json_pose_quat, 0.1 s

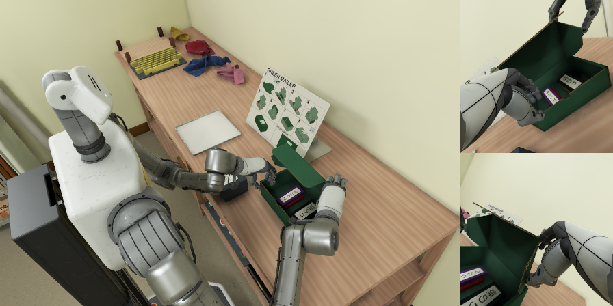R 608 -196 187, 47 48 -74, 70 31 65, 68, tips 12 9 134, 25 93 136, 7 93 136, -12 94 131. L 503 1 129, 21 -4 -98, -97 15 -21, 25, tips 15 -30 134, 25 -72 136, 7 -72 135, -12 -72 131. Base. Camera 92 -659 1016, 30 67 -68, 85 -51 -13
{"right": {"position": [0.608, -0.196, 0.187], "rotation": [0.087, 0.471, 0.805, 0.350], "gripper": 0.068, "thumb": [0.012, 0.009, 0.134], "index": [0.025, 0.093, 0.136], "middle": [0.007, 0.093, 0.136], "ring": [-0.012, 0.094, 0.131]}, "left": {"position": [0.503, 0.001, 0.129], "rotation": [0.067, -0.648, 0.754, -0.081], "gripper": 0.025, "thumb": [0.015, -0.030, 0.134], "index": [0.025, -0.072, 0.136], "middle": [0.007, -0.072, 0.135], "ring": [-0.012, -0.072, 0.131]}, "base": [0.000, 0.000, 0.000]}

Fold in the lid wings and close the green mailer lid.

{"right": {"position": [0.608, -0.195, 0.187], "middle": [0.006, 0.093, 0.136]}, "left": {"position": [0.506, 0.048, 0.143], "rotation": [0.078, -0.591, 0.794, -0.117], "gripper": 0.030, "thumb": [0.015, -0.029, 0.134], "index": [0.025, -0.072, 0.135], "middle": [0.007, -0.073, 0.135], "ring": [-0.012, -0.073, 0.131]}}
